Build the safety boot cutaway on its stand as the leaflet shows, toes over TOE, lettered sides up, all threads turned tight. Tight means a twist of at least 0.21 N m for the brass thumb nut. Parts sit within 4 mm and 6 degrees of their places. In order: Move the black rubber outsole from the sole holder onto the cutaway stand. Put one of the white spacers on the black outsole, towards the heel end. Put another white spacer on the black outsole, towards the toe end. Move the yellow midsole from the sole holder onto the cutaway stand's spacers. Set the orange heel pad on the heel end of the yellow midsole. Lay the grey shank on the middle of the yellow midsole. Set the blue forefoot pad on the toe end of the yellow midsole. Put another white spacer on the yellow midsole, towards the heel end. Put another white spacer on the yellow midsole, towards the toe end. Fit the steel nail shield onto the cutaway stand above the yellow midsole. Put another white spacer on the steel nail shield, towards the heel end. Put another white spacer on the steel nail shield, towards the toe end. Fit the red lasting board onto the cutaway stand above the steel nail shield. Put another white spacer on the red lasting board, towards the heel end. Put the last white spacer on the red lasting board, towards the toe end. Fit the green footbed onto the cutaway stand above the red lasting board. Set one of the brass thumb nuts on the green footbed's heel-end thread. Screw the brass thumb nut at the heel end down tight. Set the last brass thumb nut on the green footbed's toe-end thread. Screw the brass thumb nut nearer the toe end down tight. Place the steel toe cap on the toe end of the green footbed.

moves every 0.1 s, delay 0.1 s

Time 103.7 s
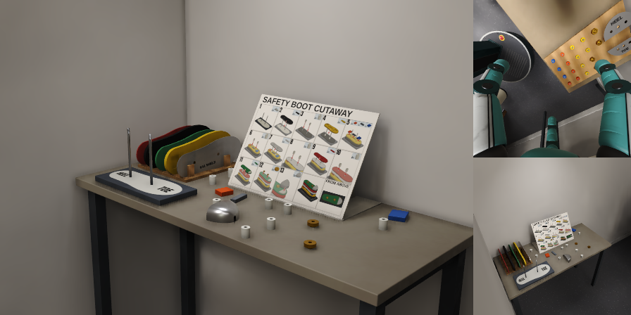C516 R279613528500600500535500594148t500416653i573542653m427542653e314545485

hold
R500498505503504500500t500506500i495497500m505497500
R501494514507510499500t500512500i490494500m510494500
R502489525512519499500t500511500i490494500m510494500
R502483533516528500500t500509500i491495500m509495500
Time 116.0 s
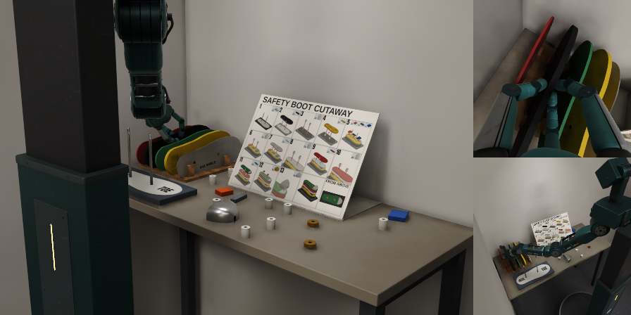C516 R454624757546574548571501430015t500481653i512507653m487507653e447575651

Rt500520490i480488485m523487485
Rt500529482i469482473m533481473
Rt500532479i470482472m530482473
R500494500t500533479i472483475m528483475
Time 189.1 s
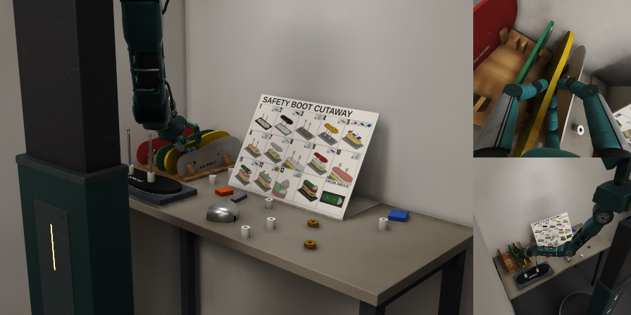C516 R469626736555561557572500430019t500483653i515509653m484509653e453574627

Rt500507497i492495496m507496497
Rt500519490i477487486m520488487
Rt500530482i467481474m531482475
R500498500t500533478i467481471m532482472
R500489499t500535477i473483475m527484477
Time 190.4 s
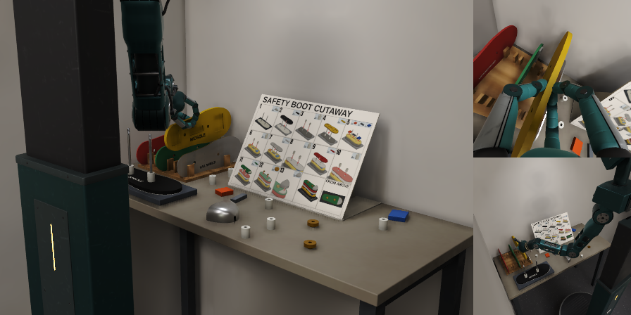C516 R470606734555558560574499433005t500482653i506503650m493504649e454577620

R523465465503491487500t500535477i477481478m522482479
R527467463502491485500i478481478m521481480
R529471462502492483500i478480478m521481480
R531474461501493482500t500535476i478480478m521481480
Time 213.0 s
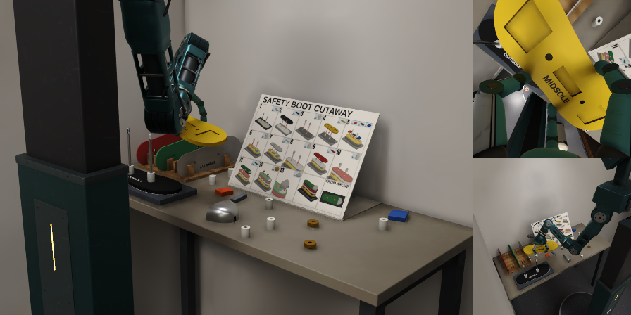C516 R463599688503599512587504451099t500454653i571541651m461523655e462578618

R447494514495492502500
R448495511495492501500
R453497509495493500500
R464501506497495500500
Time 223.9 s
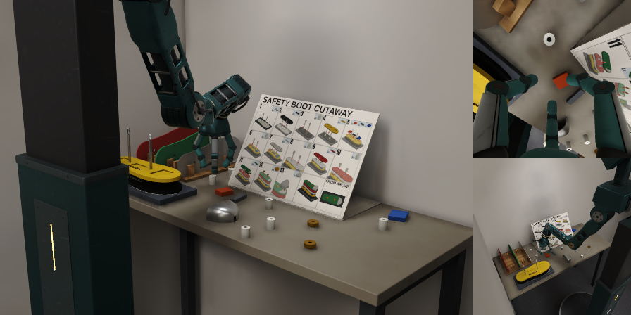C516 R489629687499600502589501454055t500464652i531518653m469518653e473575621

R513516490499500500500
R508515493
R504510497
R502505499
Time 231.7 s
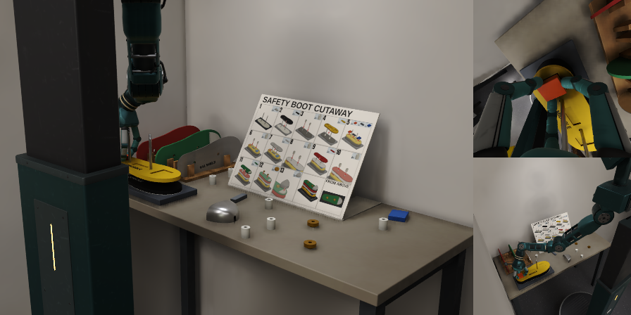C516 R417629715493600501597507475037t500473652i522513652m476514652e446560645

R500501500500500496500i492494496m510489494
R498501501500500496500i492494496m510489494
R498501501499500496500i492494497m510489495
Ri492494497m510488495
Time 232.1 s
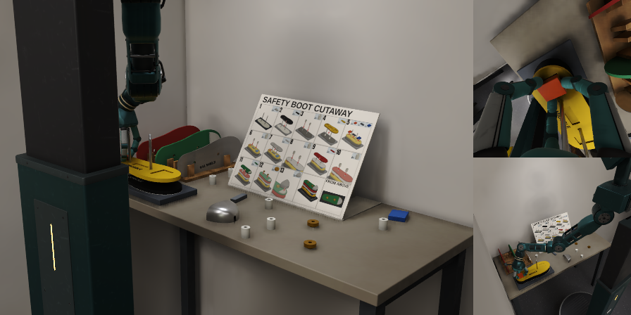C516 R417629715497600501597503475037t500473652i522513652m476514651e445560646

Ri493494497m510488495
Ri492494497m510488495
Rt500512495i492494497m510488495
Rt500509497i494496498m508492497
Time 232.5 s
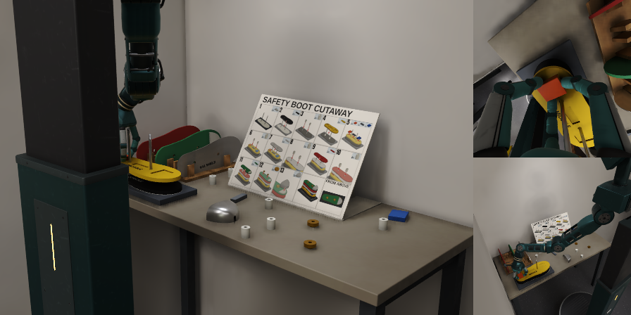C516 R416630715499600500597501475037t500473652i522513652m476514651e444559647

Rt500503499i498498499m503497499
Rt500499500i501500500m499500500
Rt500499500i501501500
Rt500498500i502501500m499501500
Rt500498500i502501500m498501500
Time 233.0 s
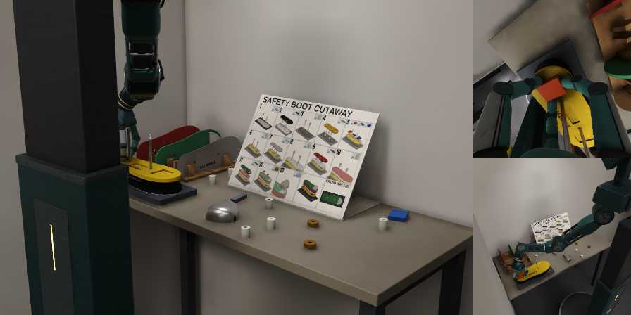C516 R416629715499600500597501475040t500472652i523513652m474515652e444559647

Rt500497500i503502500m497501500
Ri504502500
hold
hold
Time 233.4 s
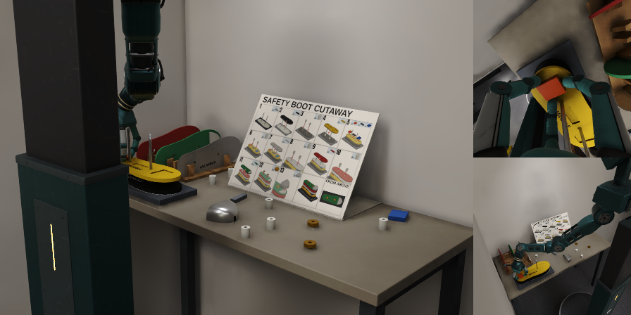C516 R416630715499600500597501475046t500469652i526515652m472516652e444559647

hold
hold
R500498500
R500489500
R500477500t500499500
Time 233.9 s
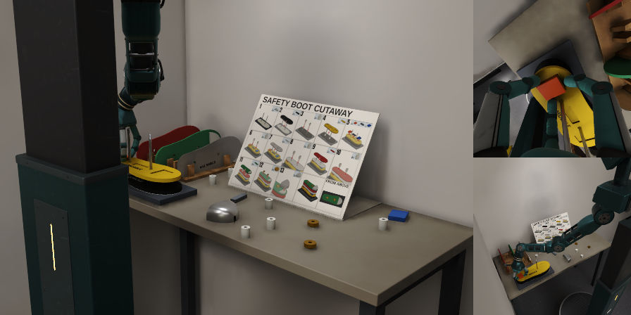C516 R416629715499600500597501475048t500468652i528516652m471516652e444559647

R500464500
R500456499i501501500
R500453500i501501501
R501456500500499500500m500500501
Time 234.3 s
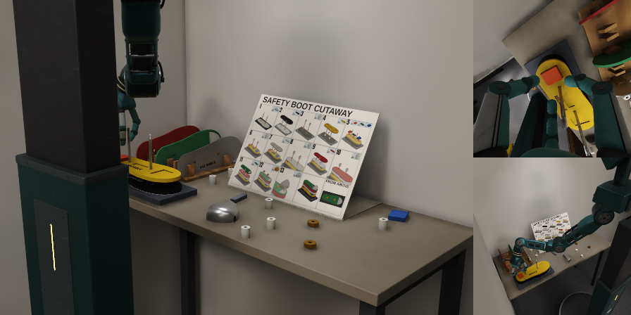C516 R416614715499600500597501475049t500467652i528516652m471517652e445560645

R506464501503496498500
R513475501506491496500
R526487504510483493500
R540496506515476489500
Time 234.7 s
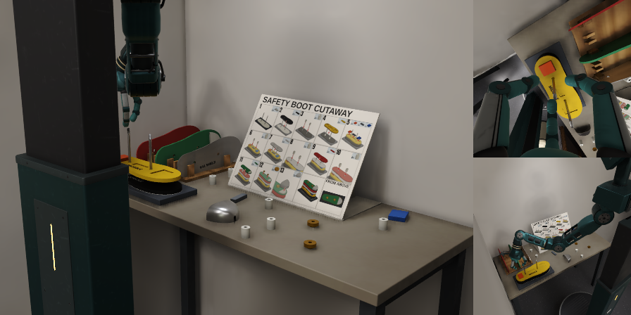C516 R420601715502600507599499484050t500467652i529517653m471517653e445560646

R553506507518471485500
R560513507520469483500
R562518504519467481500
R562520501517466480500
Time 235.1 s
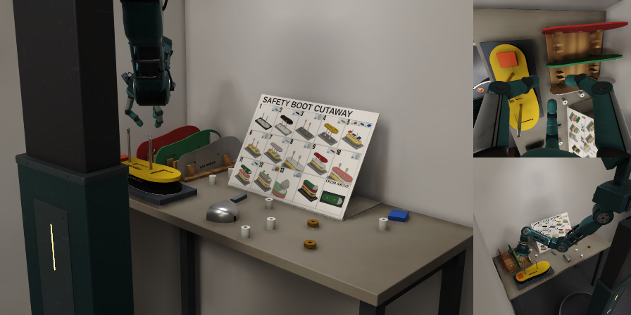C516 R442603719514592535595478521050t500467652i529517653m471517653e452565641

R560521495514466478500
R557522491511465478500
R552523484507464477500
R549524479504463477500
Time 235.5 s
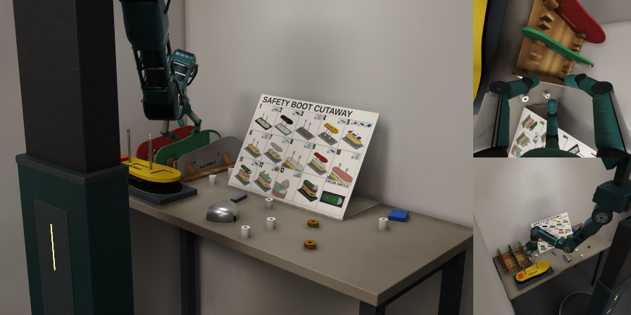C516 R464611718517580557570449550050t500467652i529517653m471517653e459572630

R543526473499462477500
R539526468495461477500
R535526463490460478500
R532525460486460480500
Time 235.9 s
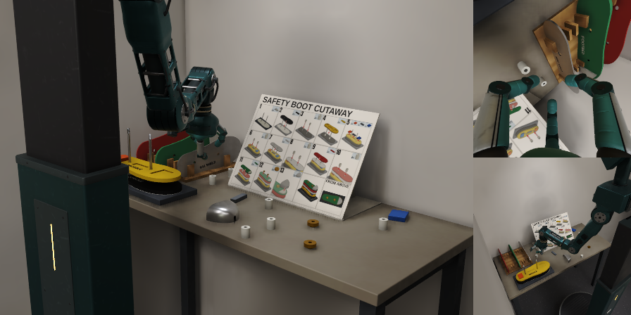C516 R484622706506577564509436576050t500467652i529517653m471517653e463576621

R529523457481461482500
R527520455477462484500
R526515455474463486500
R525511456472465488500
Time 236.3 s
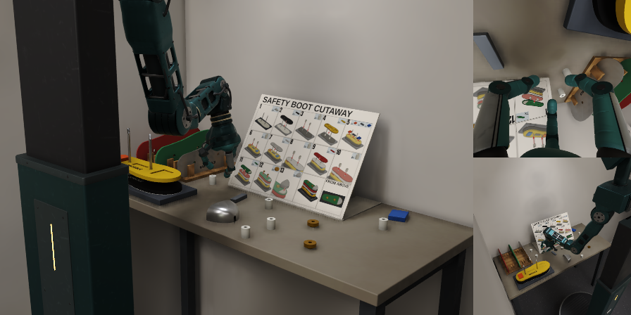C516 R494631689497589546458457580050t500467652i529517653m471517653e465578616

R523507463474470490500
R519504472477476493500
R512506483483484495500
R506508491490491497500
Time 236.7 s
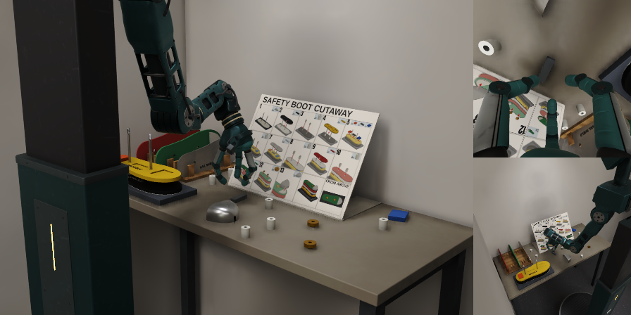C516 R504634672497599510423492563050t500467652i529517653m471517653e467577617

R502507497496496498500
R501503500
R500501500499500500500
hold
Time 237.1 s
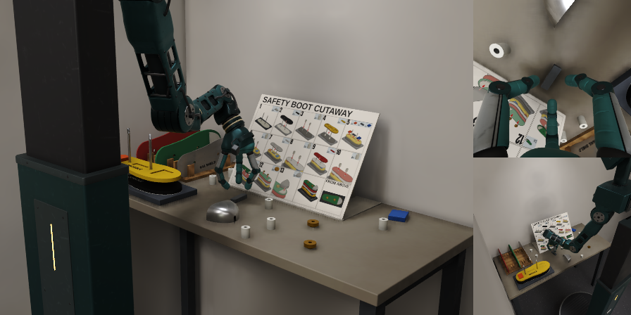C516 R506637670500600500418500557050t500467652i529517653m471517653e467577618

R500500500500500500500
hold
hold
hold
R500509501t500502500i497498499m503498499
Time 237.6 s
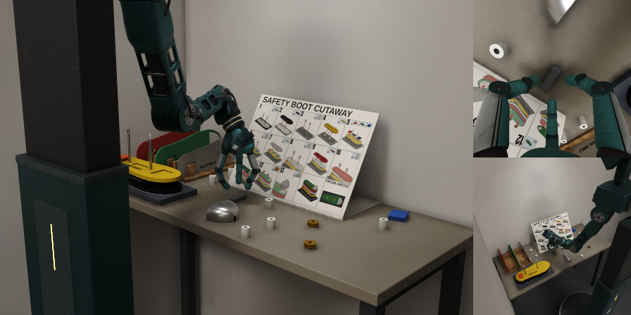C516 R506637670500600500417500557050t500467652i529517653m471517653e467577619

R499517502t500505499i492496498m508495498
R499521502t500502500i497498499m503498499
R499519501t500499500i501501500m499501500
R500515500i503502501
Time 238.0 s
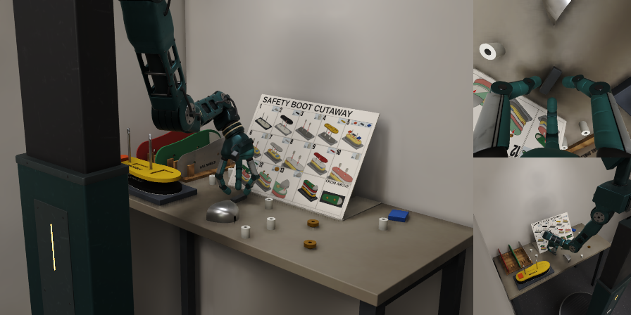C516 R506643670500600500418500557040t500471652i524514651m476514651e467576620

R500510500
R500505500m499501501
hold
Rm499501501
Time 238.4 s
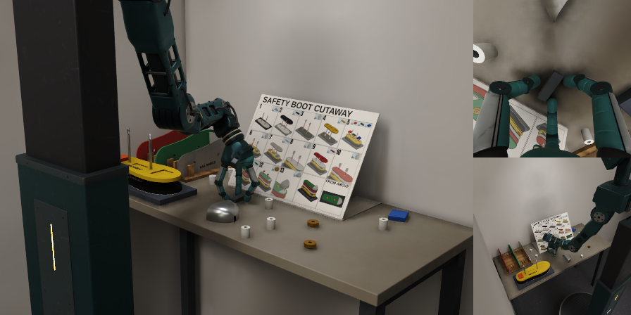C516 R506647670500600500418500557045t500469652i527515652m474515652e467576620

Rt500500501
Rt500502501i499499501m501499501
R500501500t500504501i497498501m503498501
R500499500t500505500i496498500m504498500
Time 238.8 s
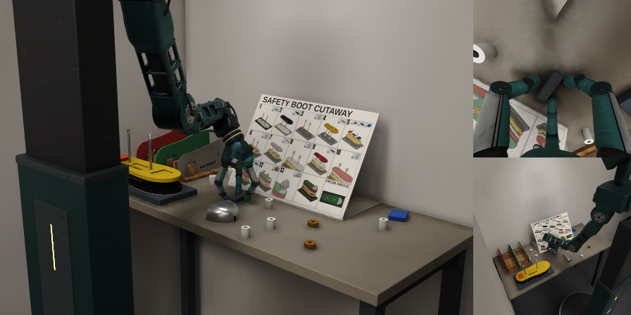C516 R506646670500600500418500557045t500469652i527515652m474515652e467576620

R500499500t500506500i495497500m505497500
Rt500506500i495497500m505497500
Rt500506500i496497500m504497500
Rt500506500i495497500m505497500
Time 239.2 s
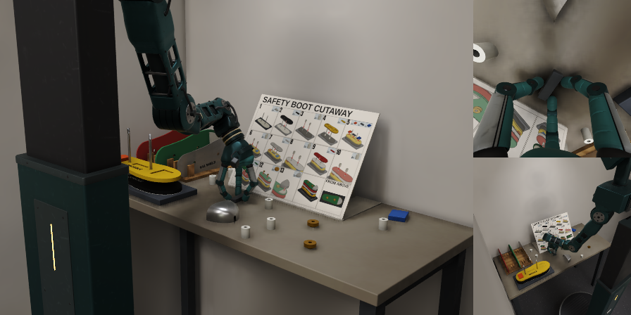C516 R506646670500600500418500557035t500475653i523513653m478513653e467576620

Rt500506500i495497500m505497500
Rt500501500i495497500m501500500
Rt500500499i494497499
Ri493496499
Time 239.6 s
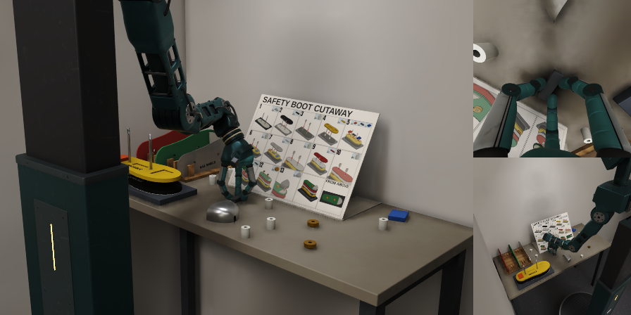C516 R506646670500600500418500557026t500479654i518511654m482510653e467576620

Rt500507498i496498498m505497498
Rt500512496i493496496m510494495
Rt500516494i489493493m514492493
Ri487492493m514492493
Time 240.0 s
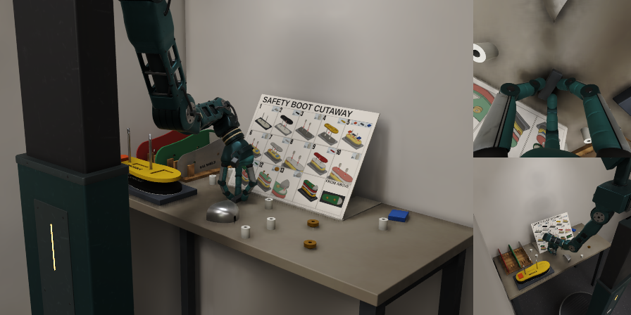C516 R506646670500600500418500557022t500479654i515509653m483510652e467576620

Ri488493494m511493495
R500498500i488493493m511494494
R500490500i491495494m508495495
R499479500
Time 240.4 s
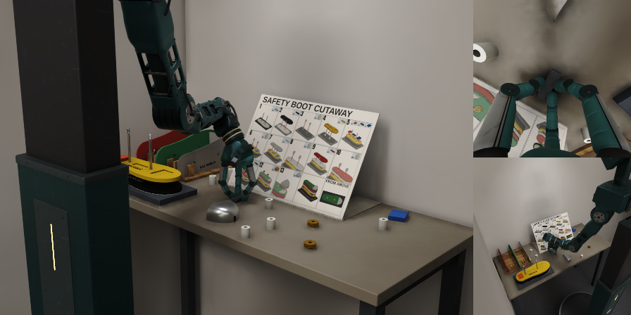C516 R506646670500600500418500557016t500477654i511506651m489506650e467576620

R497472501500499500500
R491470502500496501500
R479471508501489502500i492495496m507495496
R466471515502481502500
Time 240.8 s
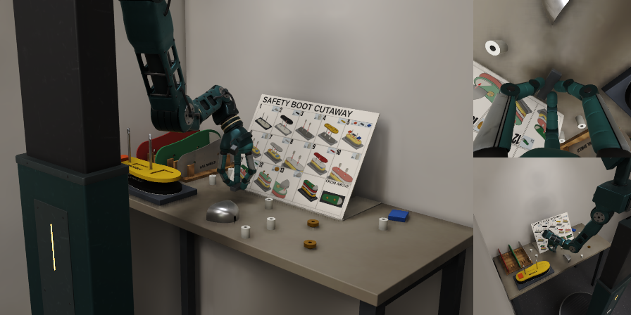C516 R505637671500600500417500556016t500477654i511506650m489506650e466577619

R456471522503475502500
R451470526503471502500
R450469528503470501500t500517492i493494495m507494496
R451468529504470500500i493494495m507494496
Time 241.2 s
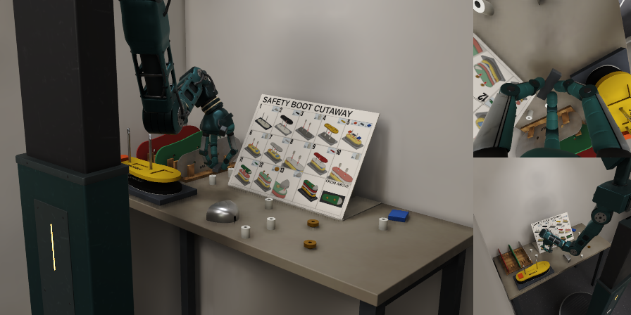C516 R488624679497600503403496525016t500477654i511506651m489506650e460578618

R452467528504471500500i493494495m506494496
R451467526503471499500i493494496m506494496
R449467524502471498500i493494496m506494496
R447468521501471498500i494494496m506494496
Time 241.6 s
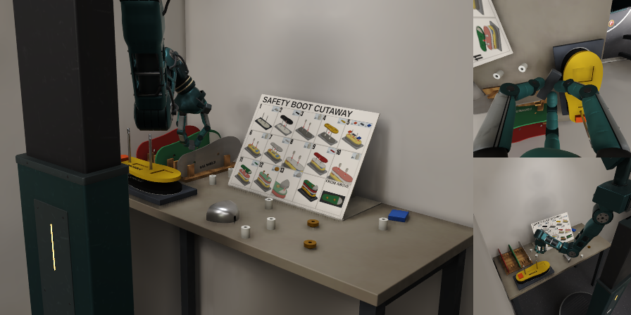C516 R470612689496600506401496488016t500477654i511506650m489506650e454576622

R444471516500472498500i494494496m506494496
R444477512498472498500i494493496m506493496
R449488506497476497500i494493496m506493496
R458499502497480498500i494493496m506493496
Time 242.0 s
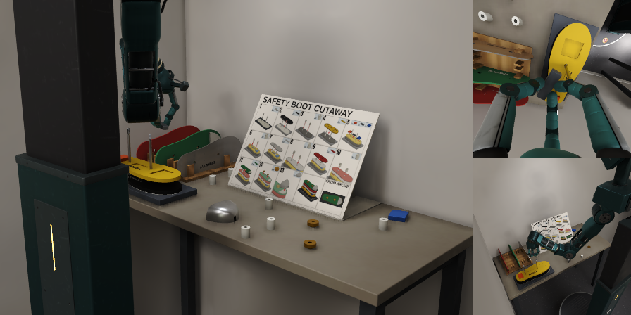C516 R445599697498600504416500446016t500477654i511506650m489506650e445572629

R472512500497487499500i494493496m506493496
R485522500498493500500i494493496m506493496
R494531499i494493496m505493496
R499536499500499500500i495493496m505493496
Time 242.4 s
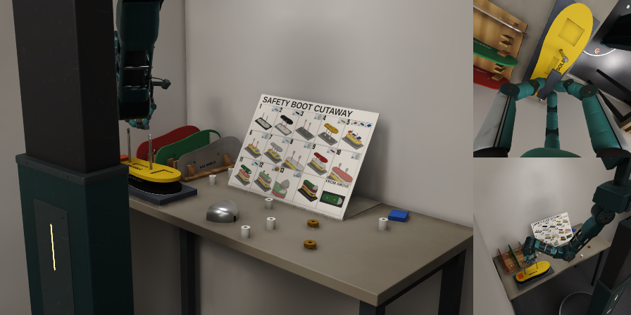C516 R433601698500600500429500430016t500477654i511506650m489506650e440571629

R500538500i495493496m505493496
R500538500i495493496m505493496
R500532500i495493496m505493496
R501524500t500518492i495493496m505493496
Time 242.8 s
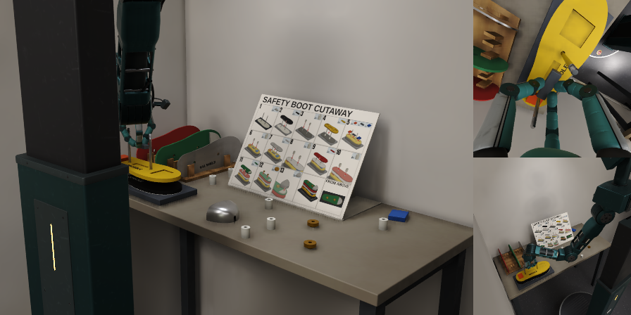C516 R432617698500600499430500429016t500477654i511506650m489506650e441574625

R501514500i495493496m505492496
Ri495493496m505492496
R500501500i495493496m505492496
Ri496492496m504492496
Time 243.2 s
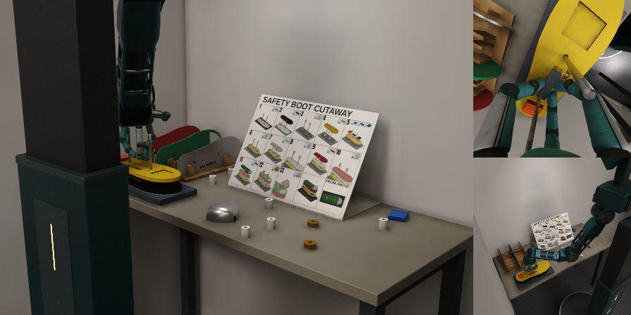C516 R432624698500600500430500429016t500477654i511506650m489506650e441574624

Ri496492496m504492496
Ri496492497m504492497
Ri496492497m504492497
Ri496492497m504492497
Ri496492496m504492496
Ri496492496m504492496
R500501500i496492497m504492497
R498507498501501502500i496492497m504492497
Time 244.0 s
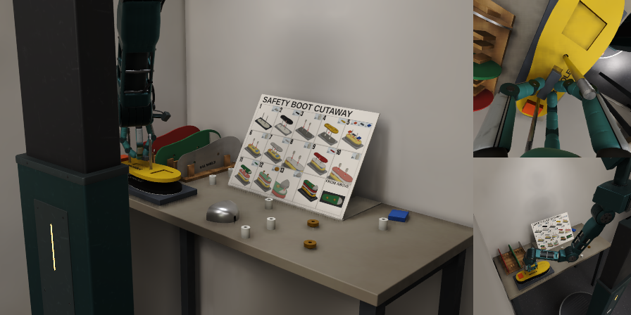C516 R432624698500600500430500429016t500477654i511506650m489506650e441574624

R497513497502501504500i497492497m504492497
R498513497i497492497m504492497
R500509498501500502500i497492497m504492497
R502504500i497492497m504492497
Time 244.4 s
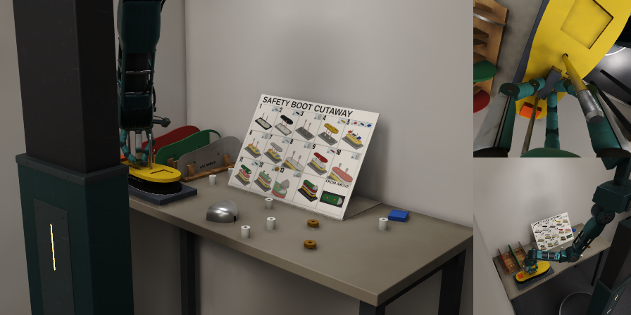C516 R431628697497600501429499429016t500477654i511506651m489506650e442575622

R504501500501500500500i497492497m503492496
R502501500501500497500i497492497m504492496
R500501499502500495500i497492497m503492496
R499502499502500495500i497492497m503491497
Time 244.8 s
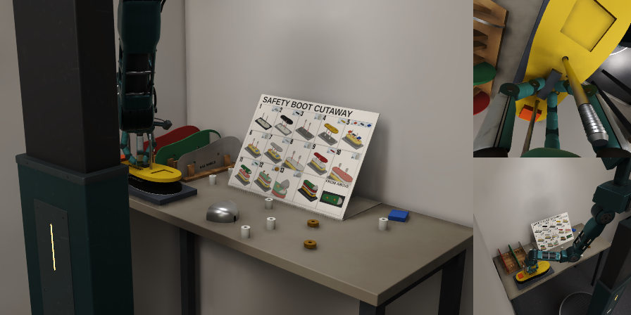C516 R432629697497600503429500429016t500477654i511506651m489507650e443576621

R498502499503500495500i497492497m503491497
R498502499502500496500i497492497m503491497
R498502500502500497500i497492497m503491497
Ri497492497m503491497
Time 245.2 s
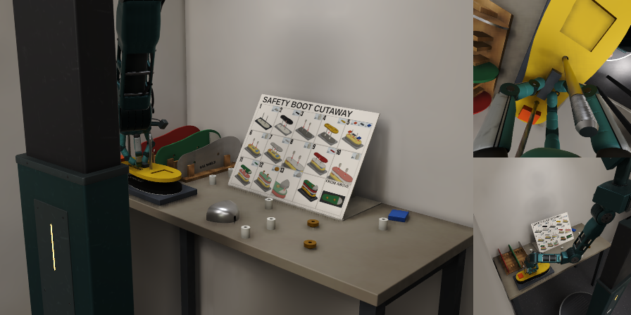C516 R431630697504600506429507430016t500477654i511506651m489507650e441576620

Ri497492497m503491497
Ri497492497m503491497
Ri497492497m503491497
Rt500514494i498495498m503494498
Rt500505498i499498499m501498499
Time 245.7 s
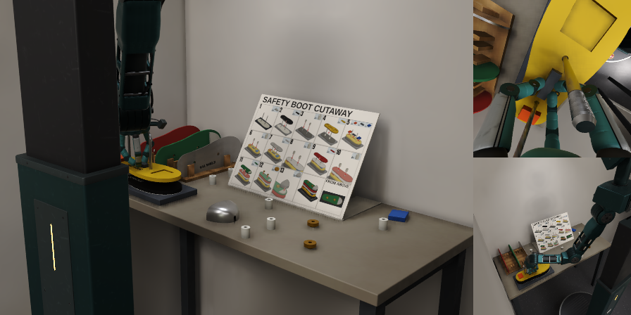C516 R431630697506600507430509430016t500477654i511506651m489507650e441576619

Rt500499500i501500500m499500500
Rt500499500i501501500m499501500
Rt500499500i502501500m498501500
R500501500t500498499i503502500m497502500
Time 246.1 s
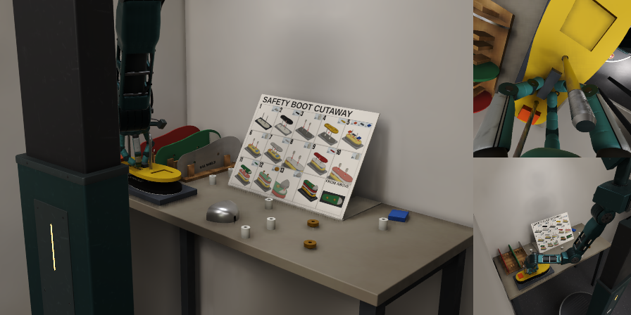C516 R431630697506600507430509430018t500475654i511507650m488507650e441576619

Rt500496499i508505501m493504501
Rt500497499i510506502m491505502
Rt500498499i511506502m491505502
Rt500500499i510506503m492505502
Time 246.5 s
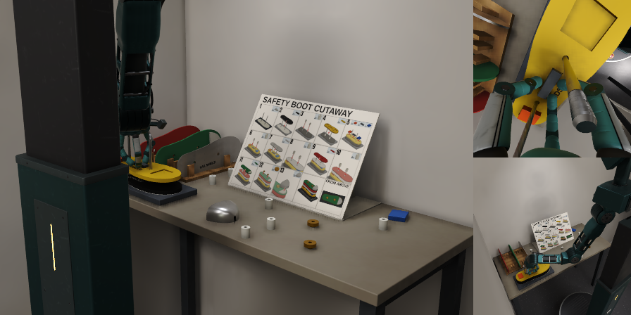C516 R431630697506600507430509430030t500472653i518510651m482511651e441576619

Rt500501499i509505502m493504502
Ri502501501m499500501
R500500500t500506498i494496498m507496497
R500490500t500509497i487493496m513492495
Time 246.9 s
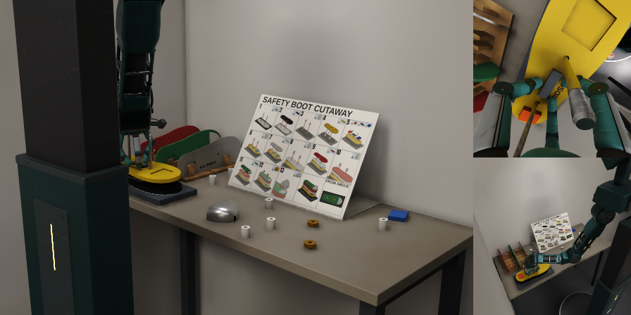C516 R431629697505600507430509430037t500473652i523513652m477513652e441576620

R500478500t500510497i487492495m514492494
R500464500t500507498i491495496
R500456500t500494503i509505504m491505504
R500452500
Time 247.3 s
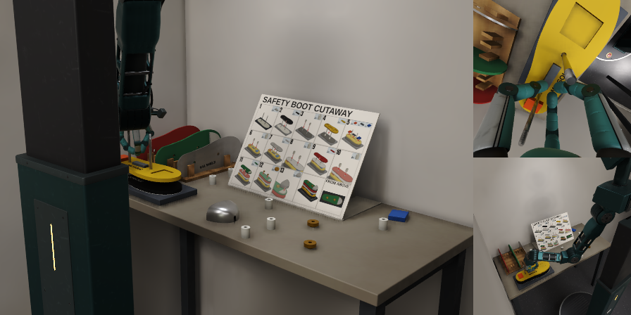C516 R431619697505600507430509430010t500483649i510506647m491505647e441576620

R501453500
R506458499500502500500m495503502
R514465496501504501500
R525475490502508502500
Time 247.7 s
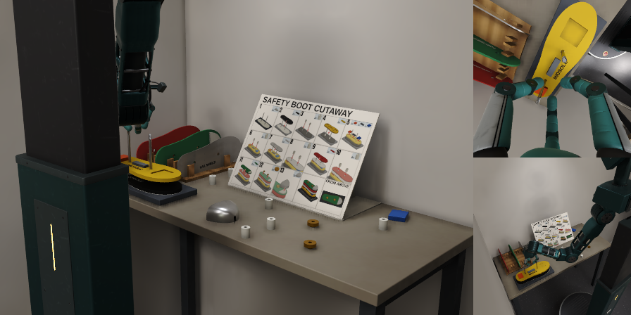C516 R432603697505600508429509430033t500475652i521512652m479512652e439574624

R536485485503510502500
R547497478501513501500
R553507472499514500500
R554515468497515500500
